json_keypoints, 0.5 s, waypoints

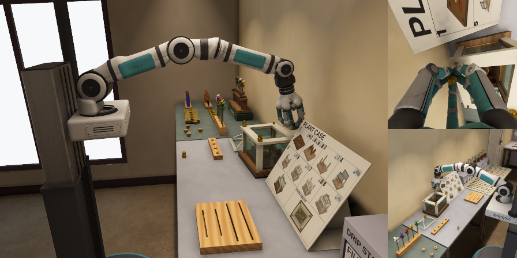R 854 -61 1038, 24 0 -97, -33 94 -8, 14, tips 0 -14 146, 14 -5 145, 9 13 146, -9 13 146, -14 -5 146. Base. Camera 268 -1170 1430, 14 94 -31, 99 -16 -5
{"arm": {"points": [824.4, -61.7, 1154.3, 859.4, -77.3, 1039.3, 848.0, -45.2, 1036.5], "thumb": [0.0, -14.0, 145.5], "index": [14.2, -5.1, 145.4], "middle": [8.9, 12.9, 145.6], "ring": [-8.9, 12.8, 145.9], "little": [-13.6, -4.8, 145.9]}, "base": [0.0, 0.0, 0.000]}

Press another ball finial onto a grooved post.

{"arm": {"points": [826.0, -64.0, 1126.3, 861.2, -80.0, 1011.3, 849.6, -47.0, 1008.5], "thumb": [0.0, 9.9, 129.0], "index": [-16.7, 5.1, 119.3], "middle": [-10.5, -14.6, 119.0], "ring": [11.5, -15.7, 118.4], "little": [19.4, 6.1, 118.4]}, "base": [0.2, 0.0, 0.000]}
